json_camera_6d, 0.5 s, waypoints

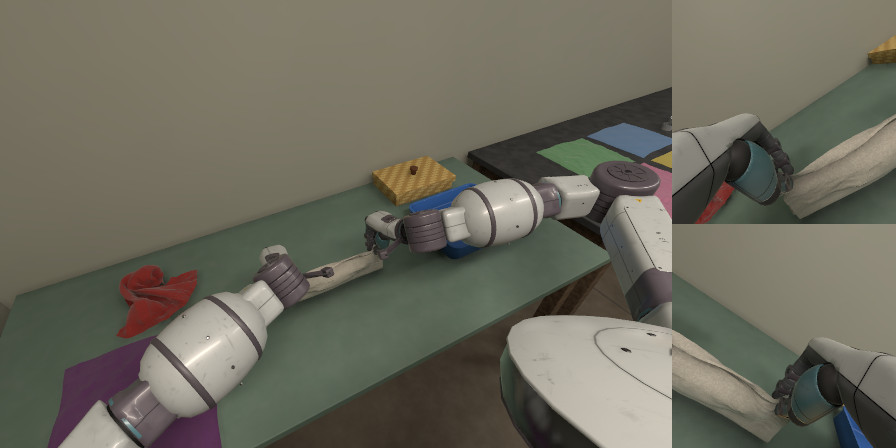R 113 65 934, -6 58 81, -43 -75 51, 0, tips 21 48 154, 33 62 155, 6 62 155. L -145 149 853, -5 60 80, 43 74 -52, 0, tips 22 -50 152, 31 -67 155, 6 -63 152. Base. Camera 773, -5 -76 -65
{"right": {"position": [0.113, 0.065, 0.934], "rotation": [-0.903, 0.315, -0.290, -0.425, -0.748, 0.510], "gripper": 0.000, "thumb": [0.021, 0.048, 0.154], "index": [0.033, 0.062, 0.155], "middle": [0.006, 0.062, 0.155]}, "left": {"position": [-0.145, 0.149, 0.853], "rotation": [0.903, -0.314, 0.293, 0.426, 0.740, -0.521], "gripper": 0.000, "thumb": [0.022, -0.050, 0.152], "index": [0.031, -0.067, 0.155], "middle": [0.006, -0.063, 0.152]}, "base": [0.000, 0.000, 0.000]}

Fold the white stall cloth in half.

{"right": {"position": [0.100, 0.026, 0.935], "rotation": [-0.904, 0.315, -0.289, -0.426, -0.704, 0.568], "gripper": 0.000, "thumb": [0.025, 0.074, 0.143], "index": [0.029, 0.046, 0.148], "middle": [0.007, 0.053, 0.151]}, "left": {"position": [-0.158, 0.112, 0.852], "rotation": [0.903, -0.314, 0.294, 0.430, 0.695, -0.577], "gripper": 0.000, "thumb": [0.024, -0.070, 0.144], "index": [0.029, -0.052, 0.148], "middle": [0.006, -0.061, 0.151]}, "base": [0.000, 0.000, 0.000]}
